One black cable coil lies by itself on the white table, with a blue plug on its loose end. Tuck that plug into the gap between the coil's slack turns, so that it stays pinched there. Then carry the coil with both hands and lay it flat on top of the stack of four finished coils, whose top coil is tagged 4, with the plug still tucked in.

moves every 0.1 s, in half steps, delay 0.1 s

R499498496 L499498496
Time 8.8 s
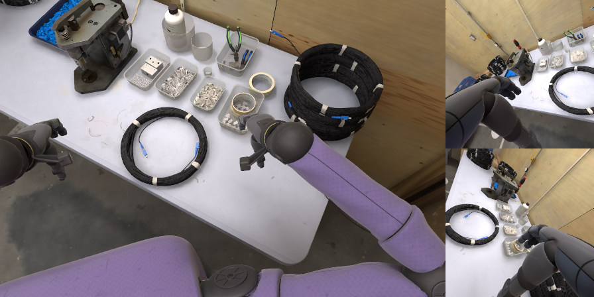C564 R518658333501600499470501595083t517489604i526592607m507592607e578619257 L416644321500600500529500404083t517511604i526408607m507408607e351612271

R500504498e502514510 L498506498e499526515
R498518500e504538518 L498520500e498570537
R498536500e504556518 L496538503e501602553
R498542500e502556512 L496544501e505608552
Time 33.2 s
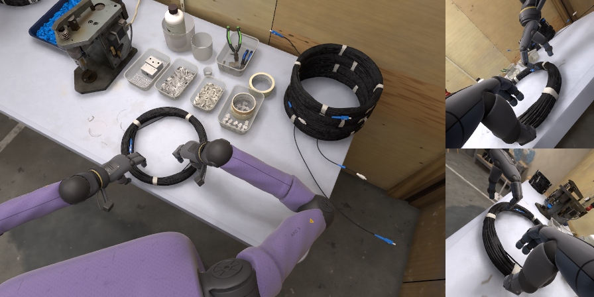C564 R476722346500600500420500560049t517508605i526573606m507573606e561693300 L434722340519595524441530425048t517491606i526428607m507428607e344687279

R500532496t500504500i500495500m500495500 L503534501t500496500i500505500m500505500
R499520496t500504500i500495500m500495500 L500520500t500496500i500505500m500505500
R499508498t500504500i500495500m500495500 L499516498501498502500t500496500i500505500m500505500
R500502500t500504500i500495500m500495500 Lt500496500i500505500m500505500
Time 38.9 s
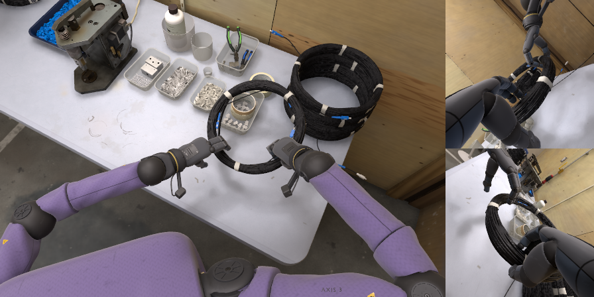C564 R542695339520597514442500582020t516523605i526558606m507558606e576626250 L497702345547582532431557455078t517507605i526414607m507414607e390680293

R509490505 L508524503
R511490506 L511524506503500497500i500499500
R511490506 L510520504503500497500
R512490508 L508510503503500497500
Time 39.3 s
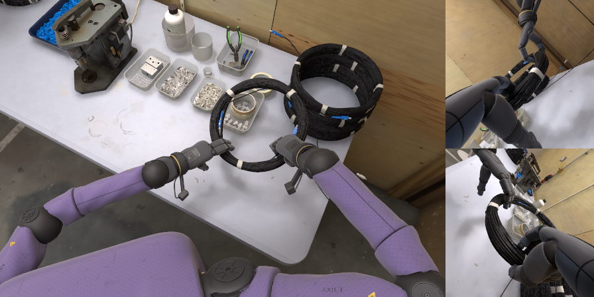C564 R545694340520597514442500582020t516523605i526558606m507558606e576627251 L498707346549581533432559456083t517511604i526408606m507408606e392685291

R511490506 L505502502503500497500
R511488506t505531486 L505500502503500497500
R514488507 L505500502503500497500
R514488507 L505500502502500495500
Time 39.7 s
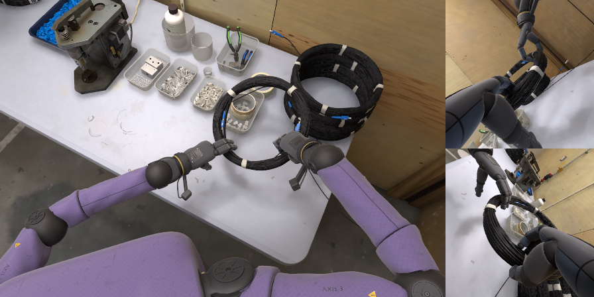C564 R547693342520597514442500582020t515522605i526558606m507558606e577629251 L500708347551579534434562457083t517511604i526407606m507407606e395687290

R514490507 L503500503
R512490508 L503500503503500497500
R514488507t508532487 L503500503503500497500
R514488507 L505500502502500495500i500503500
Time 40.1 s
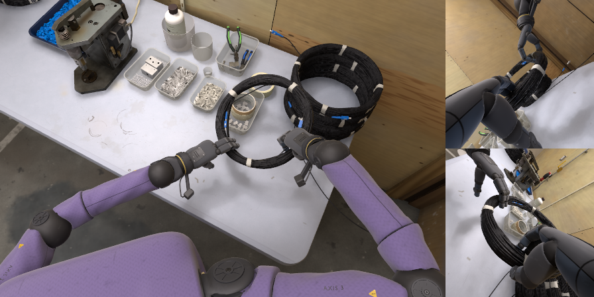C564 R550692345520597514442500581021t514522605i526558606m507558606e578631252 L502709349553577536435564459083t517512604i526406606m507406606e397688289

R514488507 L503502503
R511490506 L501504502503498497500i500504501
R510490504 L497504499503500497500
R505490502 L499504496502500495500i500504501
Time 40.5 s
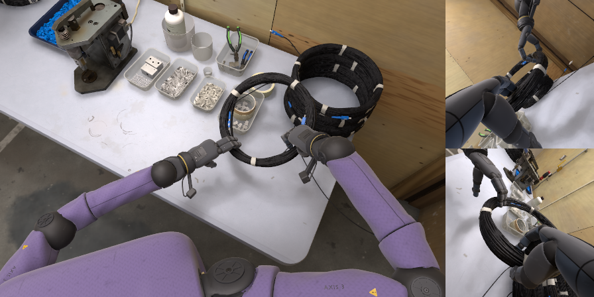C564 R553692346520597514442501581021t514522605i526558606m507558606e578632253 L504710350555575537437566459083t517512604i526406606m507406606e399689289

R508490503 L497504499503500497500i500505501
R511494506t510533486i500479490 L495506498
R516500507 L493508499i500506501
R516508508 L493518499
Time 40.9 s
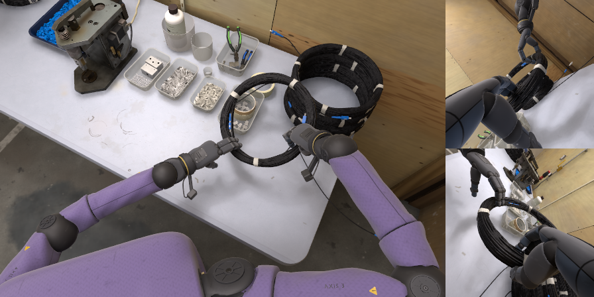C564 R554693347520597513441501581021t513522605i526559607m507559607e579633254 L504711350557574537438568461083t517512604i526406606m507406606e400690288

R517514510 L495526498i500507502m500503501
R517518510t512533486i500478490 L494528496
R516516508 L492526497i500508502m500504501
R506506504 L496512495i500505501m500501500
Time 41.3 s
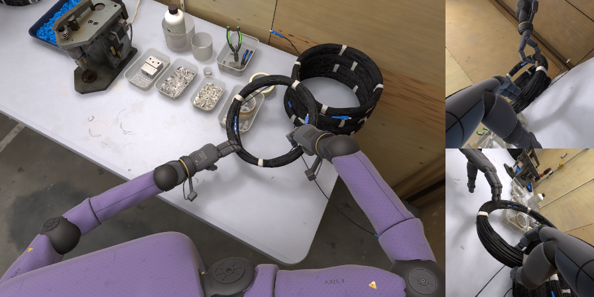C564 R558697350520597514441501581022t515521605i526559607m507559607e580635256 L504716350556574537438568460083t517512604i526409607m507409607e401693286

Li500500499
Li500498499m500498499
R497494497503502503500
Rt504532487
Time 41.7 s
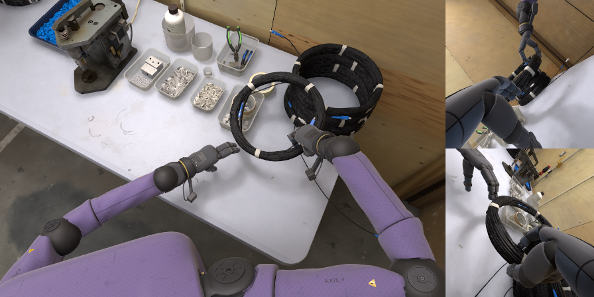C564 R558698350520597514443500582020t520522605i526558607m507558607e580635256 L504717350556573538438568460083t517511604i526409607m507409607e401694286

Li500499500m500499500
hold
hold
hold
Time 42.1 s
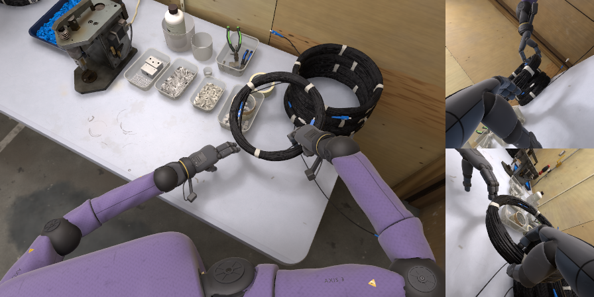C564 R558698350520597514443500582020t520522605i526558607m507558607e580635256 L504717350556574538438568460083t517511604i526408606m507408606e401694286

Rt503532487
hold
R497492499
hold
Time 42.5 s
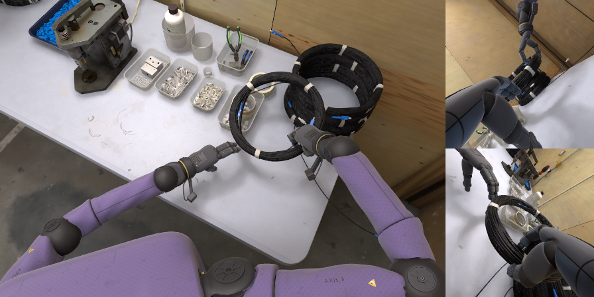C564 R558698350520597514443500582020t519522605i526558607m507558607e580635256 L504717350556574538438568460083t517511604i526408606m507408606e401694286

hold
R499494496
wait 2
Rt503531487
R499492498 L499494496
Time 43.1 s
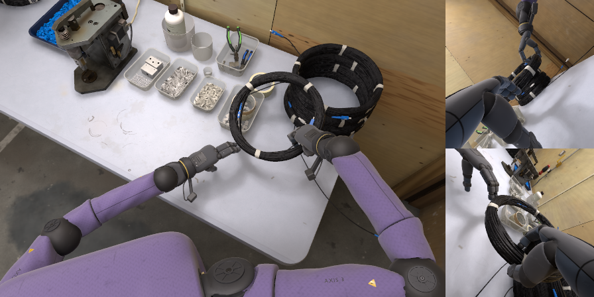C564 R558698350520597514443500582020t519522605i526558607m507558607e580635256 L504717350556574538438568460083t517511604i526408606m507408606e401694286

R509486507500502506500 L489480494
R522478517497506510500 L477464490
R531476522494510511500 L464456485
R536476524493514514500 L454452477
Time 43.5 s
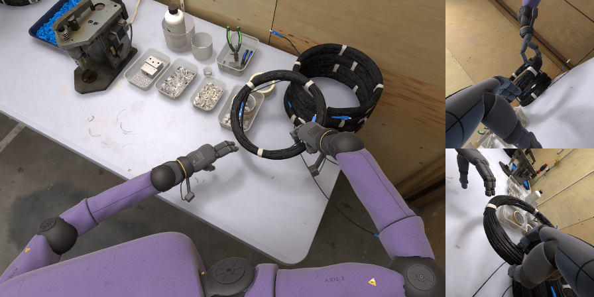C564 R561697352517598511445500583020t518522605i526558607m507558607e580637258 L501714349556574538438568460083t517511604i526408606m507408606e397694287

R536476526493516516500 L442454467e425498507
R536476526495516515500 L431462457e410490506
R537476528495516515500 L422466452e405490500
R537476528493514516500 L422468452e410492491
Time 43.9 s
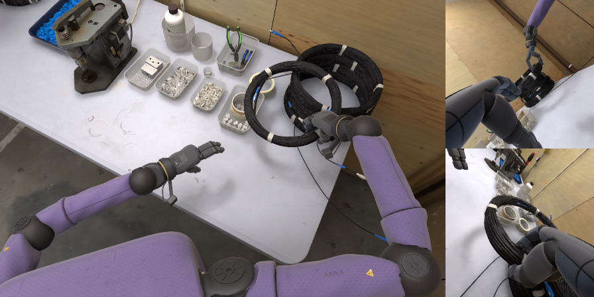C564 R569693358509600503454502589020t518522605i526558606m507558606e581642264 L489705343556573538438568460083t517511604i526408606m507408606e381694288

R538472530493514514500 L425468453e417494486
R538468530489516511500 L430470455e424492483
R539472532487516510500 L445478464e442490485
R541480531487514512500 L462484474e461490490
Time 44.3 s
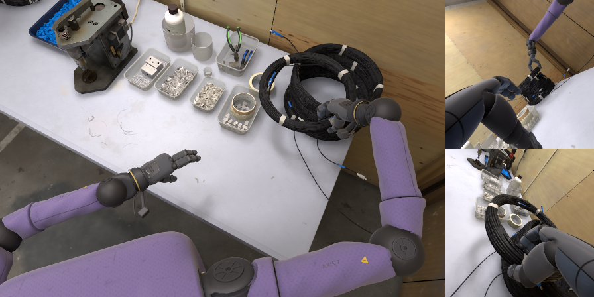C564 R577688365499600494464505593020t518522605i526558606m507558606e581649273 L473699334556573538438568460083t517511604i526408606m507408606e362693285

R540492529489516511500 L480490487e481494495
R538496530492516507500 Le494496500
R532494532497516503500t503532486i500480491
R530494531500514500500
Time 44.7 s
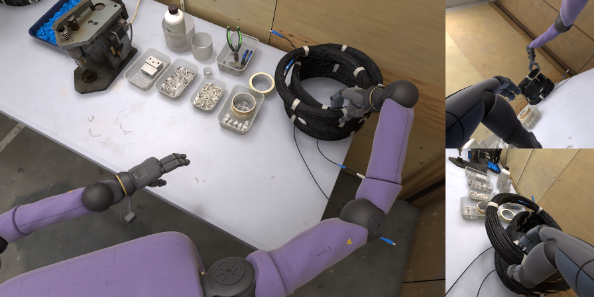C564 R586686372491598485474512596019t518522605i526557606m507557606e575665292 L468697331556574537438568460083t517511604i526408606m507408606e357692283

R532494530501514497500
R530494531501514497500
R522492523501512497500
R515492516503510497500
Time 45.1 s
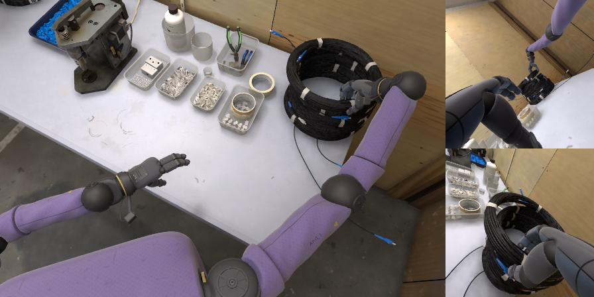C564 R593686379488598486484512598019t517522605i526557606m507557606e566662305 L468697331556574538438568460083t517511604i526408606m507408606e357692283

R513494510e462440535
R507496506504504499500e464440528
R494502502504502500500e494500507 L499498496
R502508495506504498500e524556486
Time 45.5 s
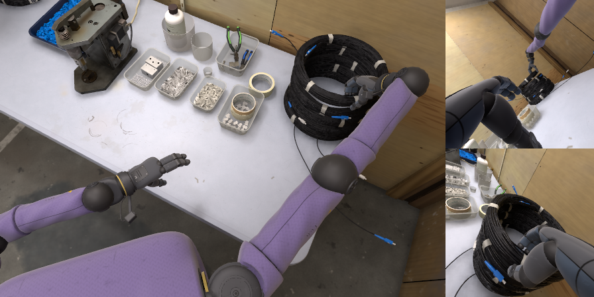C564 R596686382488598487489512599019t518522605i526557606m507557606e559651311 L468697331556574537438568460083t517511604i526408606m507408606e357692283

R501510491506502498500e529560480
R497506493506500500500
R495502493507500501500
R498500494
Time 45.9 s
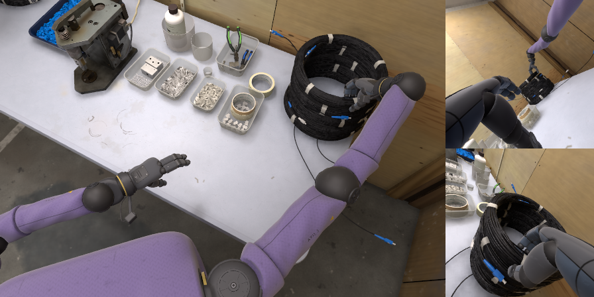C564 R596689382489599490490509599019t517522605i526557606m507557606e564661307 L468698331556574537438568460083t517511604i526408606m507408606e357692283

hold
hold
hold
hold
R496496495
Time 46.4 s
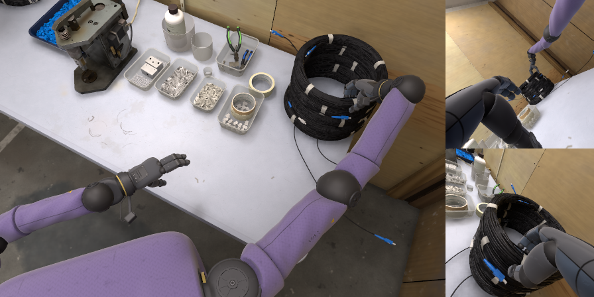C564 R596690382489599492490507599019t517522605i526557606m507557606e565663306 L468697331556574537438568460083t517511604i526408606m507408606e357692283

R495496493
R497494493500502500500
hold
hold
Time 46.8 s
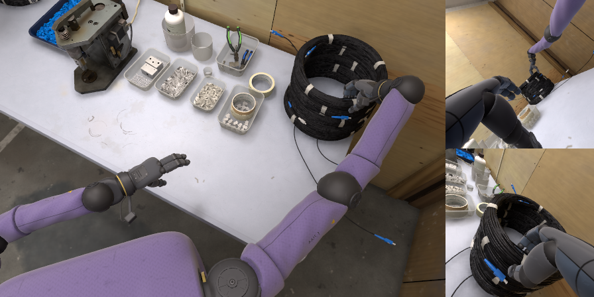C564 R596690382489599491491508599019t517522605i526557606m507557606e565664305 L468697331556574537438568460083t517511604i526408606m507408606e357692283

hold
R496500495499500498500t502522492i500488495m500494498
R496502495t500505499i500497499m500499500
R498498494t500498500i500502500m500502500
R498494494t500497500i500504500m500504500
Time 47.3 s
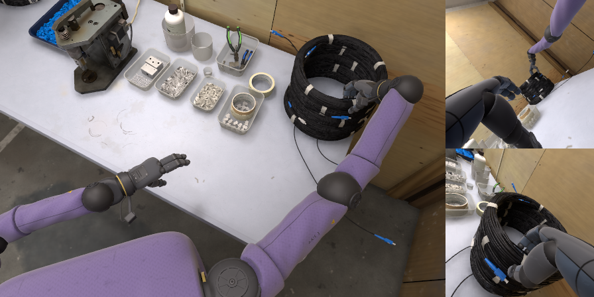C564 R596690382490599491491508599020t517521605i526557606m507557606e565664305 L468697331556574537438568460083t517512604i526408606m507408606e357692283

Rt500493500i500507500m500507500
R499490496t500491500i500510500m500510500
R497476497t500494500i500506500m500506500
R494460496t500498500
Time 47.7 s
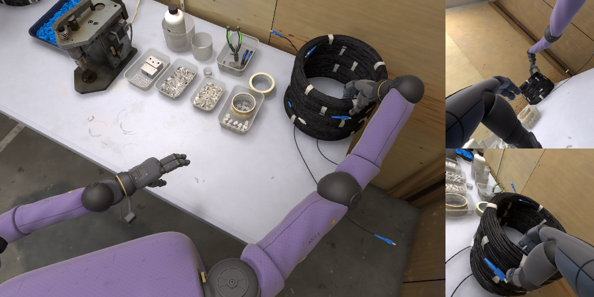C564 R597690382490599491491508599034t517515605i526564606m507564606e565663305 L468697331556574537438568460083t517512604i526408606m507408606e357692283

R495448493
R496444491t500501500
R495450476
R492460460
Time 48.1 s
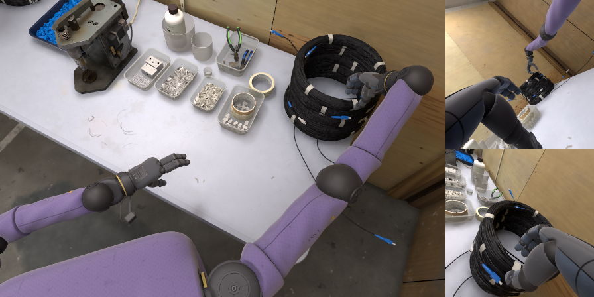C564 R596680381489599491491508599039t517513605i526567606m507567606e563657307 L468697331556574537438568460083t517512604i526408606m507408606e357692283

R493470445
R490474437503500501500e554522426
R486478432e562494402
R482478429500500500500e555456390
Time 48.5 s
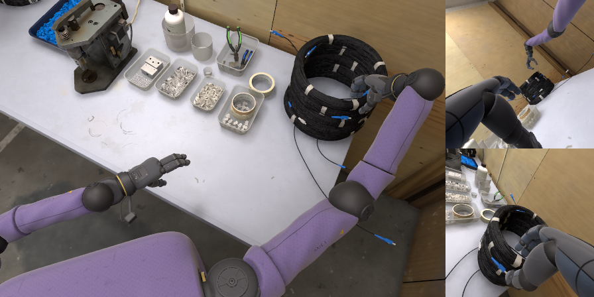C564 R595674372490599492491507599038t517513605i526567606m507567606e572662296 L468697331556574537438568460083t517512604i526408606m507408606e357692283

R481478432e540434396
R484482444e522444420
R492488460e510468451
R498494479e503488481
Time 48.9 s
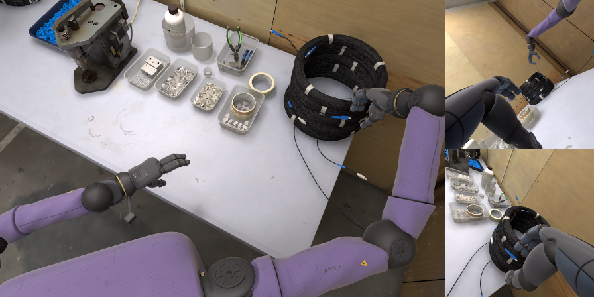C564 R591670359490599491491508599038t517513605i526567606m507567606e581651273 L467697330556574537438568460083t517512604i526408606m507408606e357692283

R499498492e500498500
hold
hold
hold
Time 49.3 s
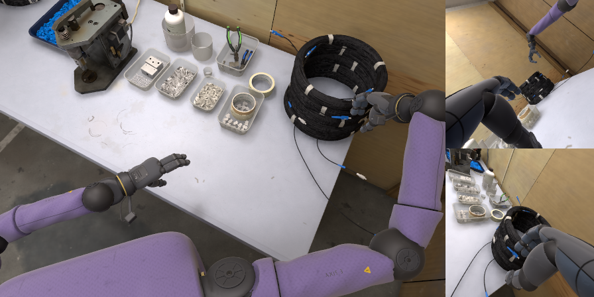C564 R591670357490599491491508599038t517513605i526567606m507567606e581649270 L468698331556574537438568460083t517512604i526408606m507408606e357692284

hold
R499496498
hold
hold
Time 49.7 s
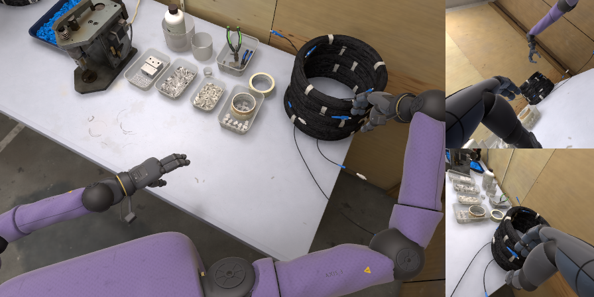C564 R591670357489599491491508599038t517513605i526567606m507567606e581649270 L468697331556574537438568460083t517512604i526408606m507408606e357692284

R499498496
hold
hold
hold
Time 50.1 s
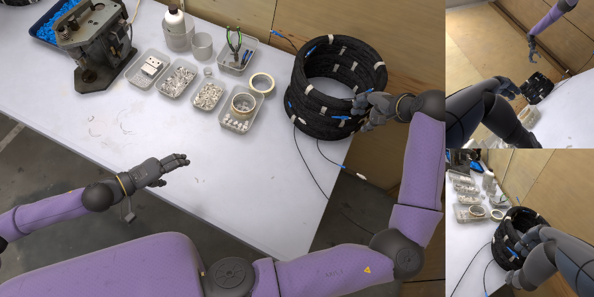C564 R591670357489599491491508599038t517513605i526567606m507567606e581649270 L468697331556574537438568460083t517512604i526408606m507408606e357692284

hold
hold
hold
hold
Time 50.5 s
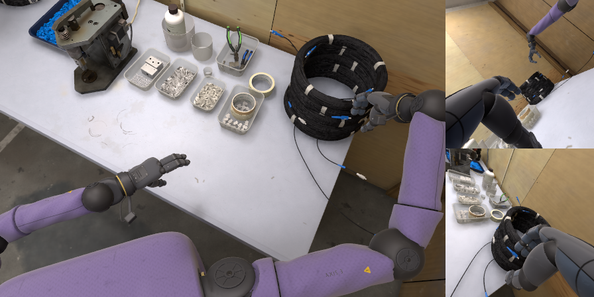C564 R591670357489599491491508599038t517513605i526567606m507567606e581649270 L468697331556574537438568460083t517512604i526408606m507408606e357692284

done
